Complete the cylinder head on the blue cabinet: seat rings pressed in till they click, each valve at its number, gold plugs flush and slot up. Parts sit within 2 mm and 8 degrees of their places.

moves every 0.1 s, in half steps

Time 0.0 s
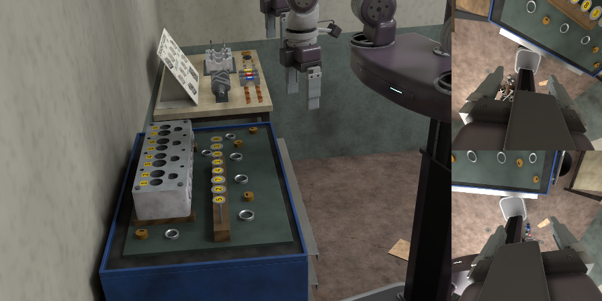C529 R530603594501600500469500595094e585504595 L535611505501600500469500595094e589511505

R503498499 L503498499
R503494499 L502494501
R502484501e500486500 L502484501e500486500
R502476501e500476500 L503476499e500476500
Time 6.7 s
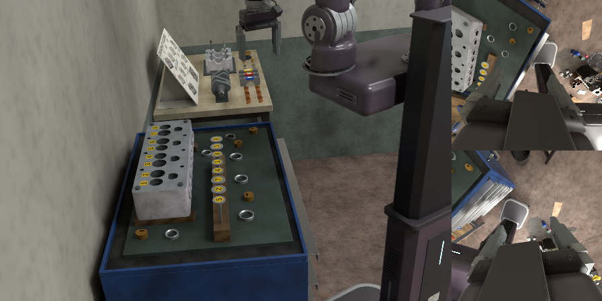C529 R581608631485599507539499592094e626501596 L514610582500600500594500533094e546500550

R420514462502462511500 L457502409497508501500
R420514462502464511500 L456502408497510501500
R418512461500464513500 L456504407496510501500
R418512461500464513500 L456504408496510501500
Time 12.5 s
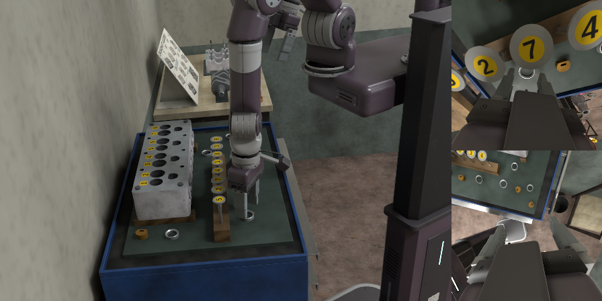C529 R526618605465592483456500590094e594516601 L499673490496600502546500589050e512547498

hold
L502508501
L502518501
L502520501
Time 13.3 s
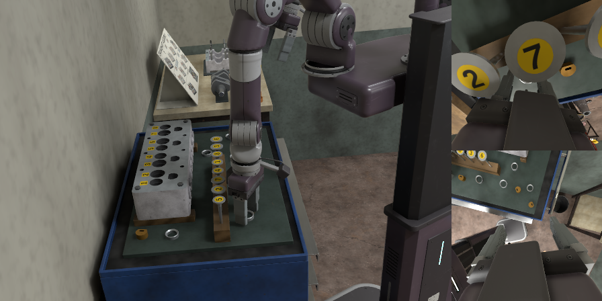C529 R526618606465592483456500590094e594516601 L499678490496600502546500589050e512552498

hold
L502500501500500500460
L502500501500500500460
L502498501499500502464
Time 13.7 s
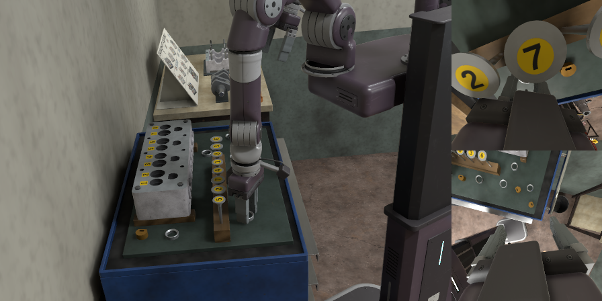C529 R526618606465592483456500590094e594516601 L499678490496600502546500589036e511552498

hold
L502496501
L502488501
L502474501
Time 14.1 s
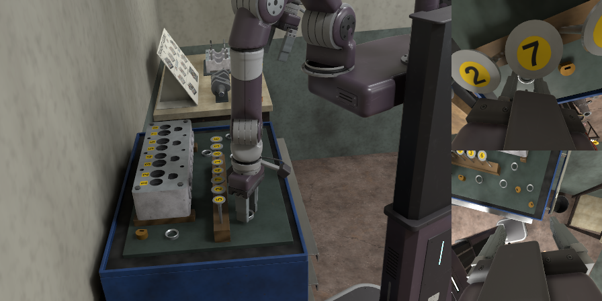C529 R526618606465592483456500590094e594516601 L499677490496600502546500589036e512551499

L502452501
L503432503
L499414504
L492402506501500498500
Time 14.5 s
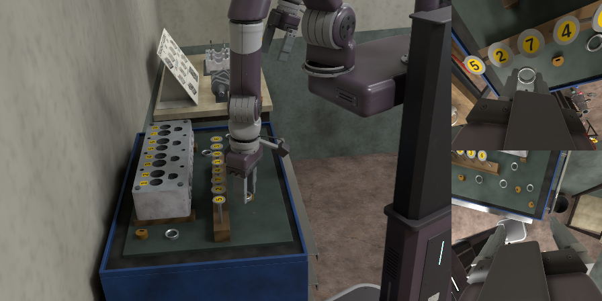C529 R526618606465592483456500590094e594516601 L499664490495600502546501589036e513538500

L477404511
L460414518
L437432523
L420450529
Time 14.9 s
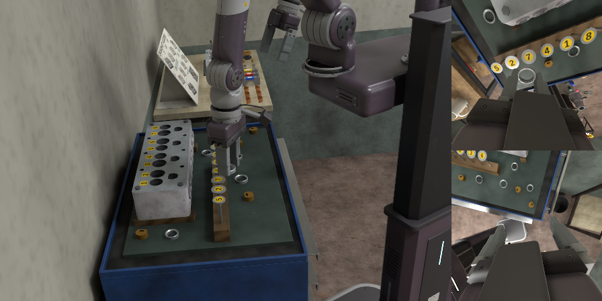C529 R526618605465592483456500590094e594516601 L488645493496600502546500589036e512523507

L409470532
L402486534
L400496533
L400498533
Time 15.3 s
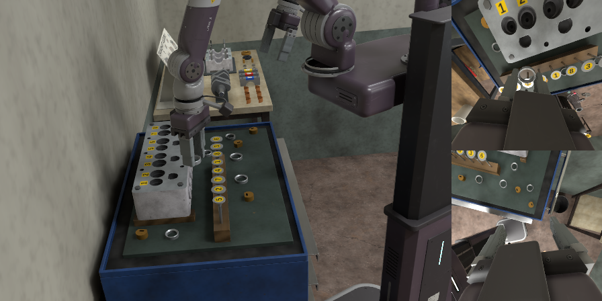C529 R525618606465592483456500590094e594516601 L468642500497600502547500589036e504524514

L403504534
L406512533
L421526528
L440536521
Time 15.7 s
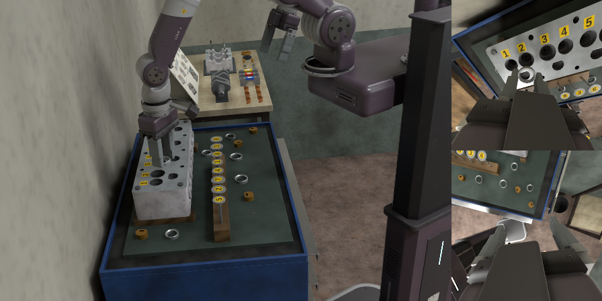C529 R525618606465592483456500590094e594516601 L449647506497600502547500588036e494533519

L466534512
L488526504
hold
L504502499
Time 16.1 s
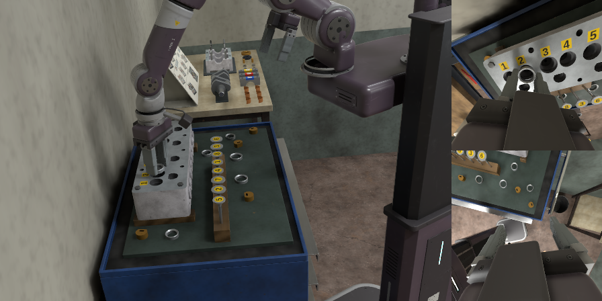C529 R525618606465592483456500590094e594516601 L446651507496600502547500588036e490539519

R504498501
hold
hold
hold
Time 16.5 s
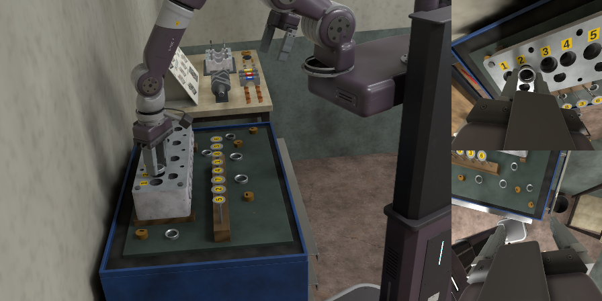C529 R525618606465592483456500590094e594516601 L446652507496600502547500588036e490539519

L503504499
L503508497
L503510497
L503510499
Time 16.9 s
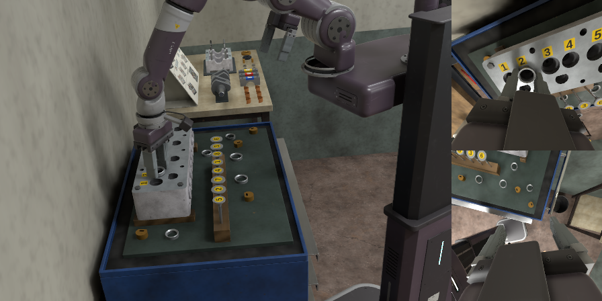C529 R525618606465592483456500590094e594516601 L446654507496600502547500588036e489540519

L502510501
L504508501
hold
hold
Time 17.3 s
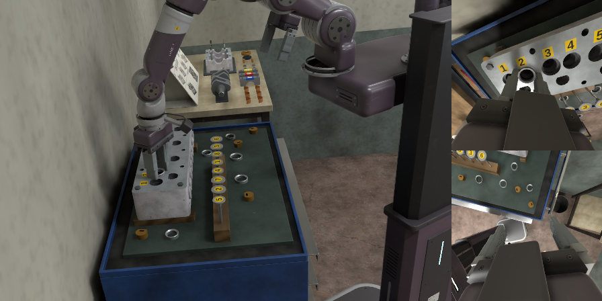C529 R526618606465592483456500590094e594516601 L446654507496600502547500589036e489541519

hold
L504504501500500500510
L504504501499500502507
L504504501
hold
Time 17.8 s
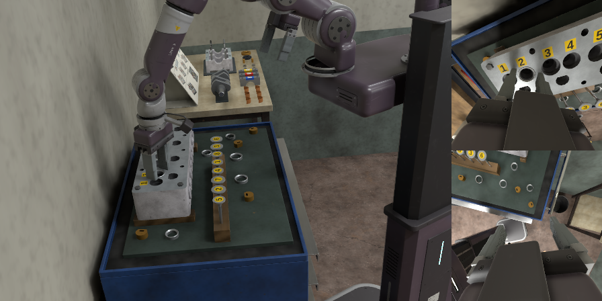C529 R526618606465592483456500590094e594516601 L446654507496600502547500588043e489541519

L502498501
L504484501
L502478501498500499500
L502482501497500497500
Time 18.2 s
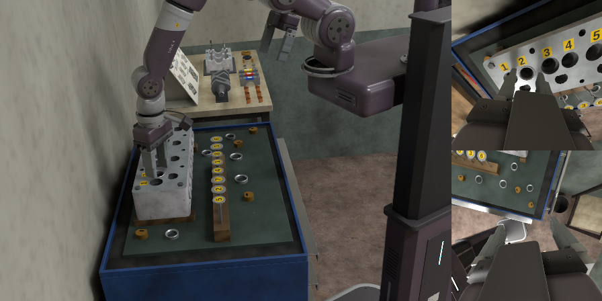C529 R525618606465592483456500590094e594516601 L446653507496600502547500589043e489539519

L502492501498500495466
L500496500498500495500
L500504500
L502516501
